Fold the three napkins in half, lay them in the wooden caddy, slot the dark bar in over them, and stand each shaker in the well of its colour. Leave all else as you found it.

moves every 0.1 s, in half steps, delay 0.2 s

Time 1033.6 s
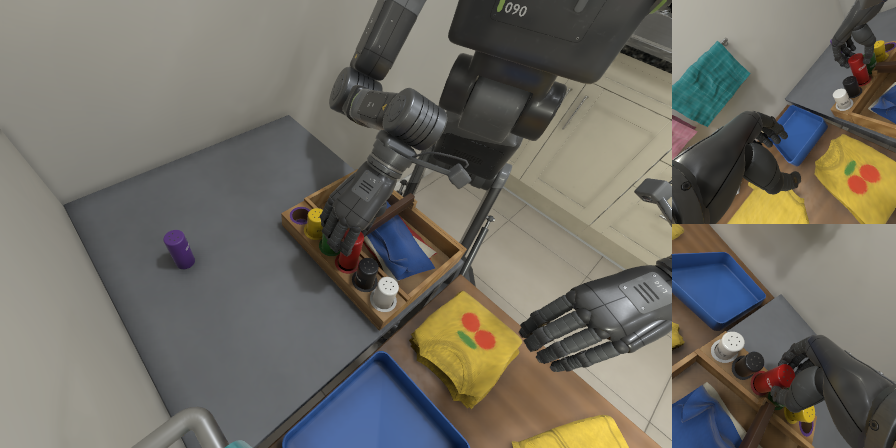C551 R521626341495600505435501424029t516526624i521571625m504571625r488566621l472568609e522609428 L581608296483598495594517528055t515488624i521418625m504418625r487417622l473415609e685565332

R499502502
R499504502
R500506504
R500508504
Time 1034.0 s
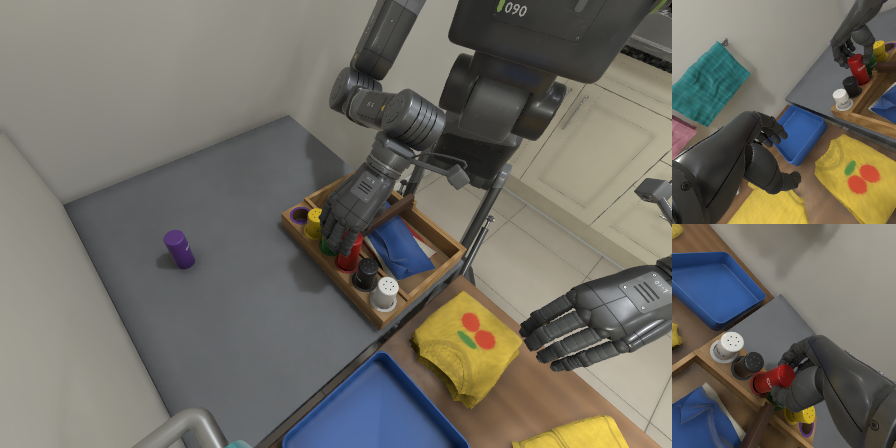C551 R520626341495600505435500424029t516526624i521571625m504571625r488566621l472568609e522609428 L582608296483598495594517528055t515488624i521418625m504418625r487417622l473415609e685565332

R499510502
R499506502
hold
hold
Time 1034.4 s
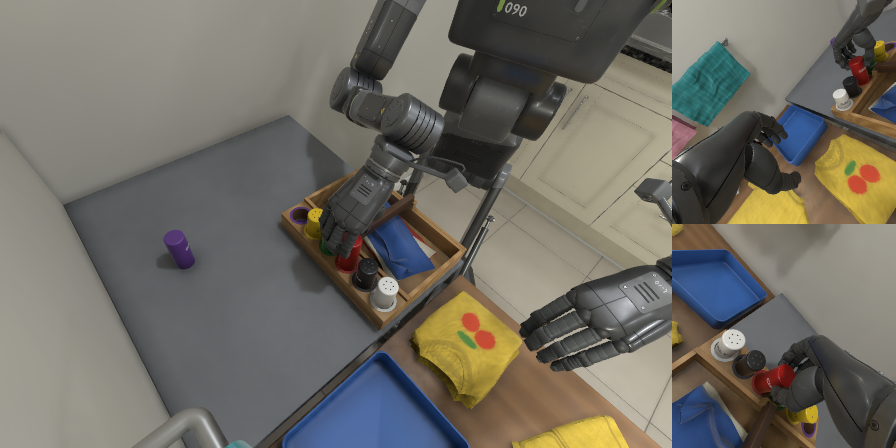C551 R520628341495600505435501424029t516526624i521571625m504571625r488566621l472568609e522609429 L582608296483598495594517528055t515488624i521418625m504418625r487417622l473415609e685565332

hold
R499502502
R499508502
R498512503
R500512504
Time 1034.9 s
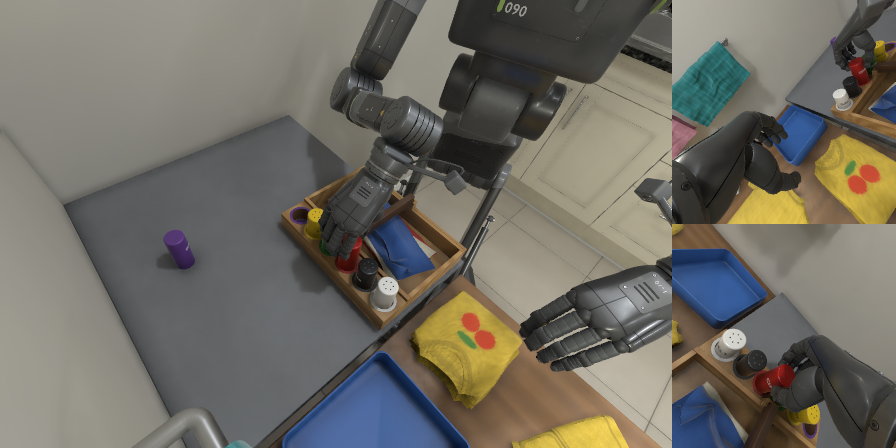C551 R520629341495600505435500424029t516526624i521571625m504571625r488566621l472568609e522610430 L582608296483598495594517528055t515488624i521418625m504418625r487417622l473415609e685565332

R500514504
R501514503
R498512503
R499510502
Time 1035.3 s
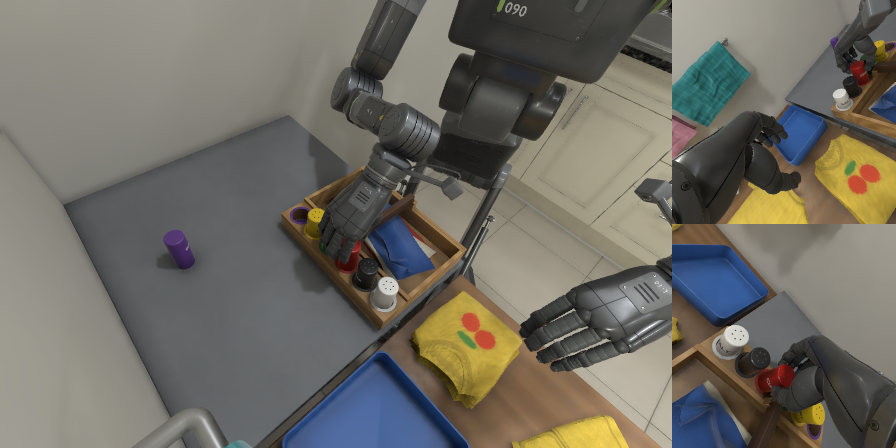C551 R520632341495600505435501424029t516526624i521571625m504571625r488566621l472568609e522610431 L582608296483598495594517528055t515488624i521418625m504418625r487417622l473415609e685565332

R499508502
R501506503
hold
hold
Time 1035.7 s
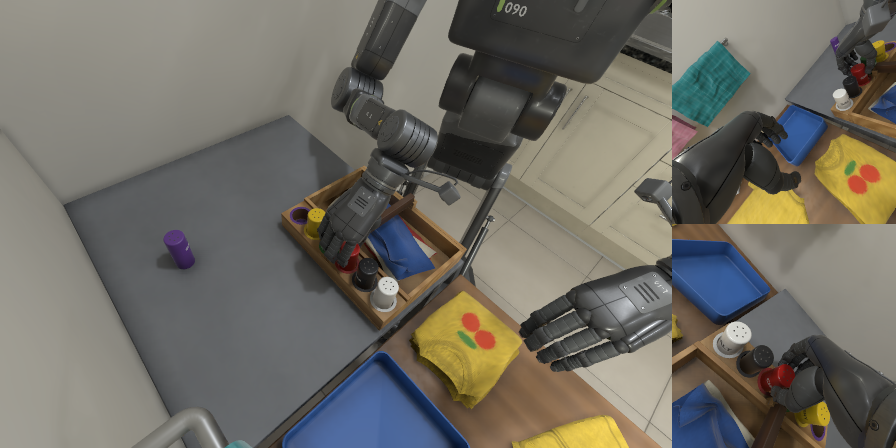C551 R520635341495600505435500424029t516526624i521571625m504571625r488566621l472568609e523611432 L582608296483598495594517528055t515488624i521418625m504418625r487417622l473415609e685565332

hold
Rt500506499i500495499m500499500
Rt499500500i500499500m500499500
Rt500499500i500501500m500501500r500501500l500501500
Rt500499500i500502500m500502500r500502500l500502500
Rt501499500i500503500m500503500r500503500l500503500
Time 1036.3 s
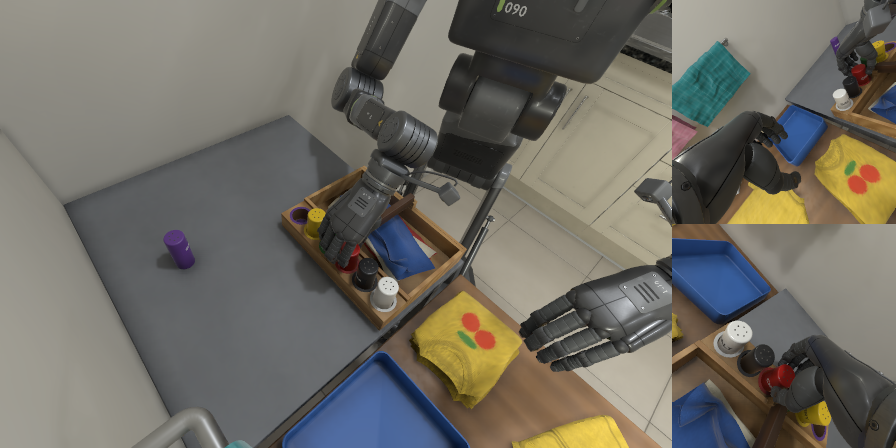C551 R520635341495600505435500424030t515525624i521571625m504571625r488566621l472568609e523611432 L582608296483598495594517528055t515488624i521418625m504418625r487417622l473415609e685565332

Rt501498500i500503500m500503500r500504500l500504500
Rt500497500r500504500l500504500
Rt500496500r500505500l500505500
Rt500496500r500505500l500505500
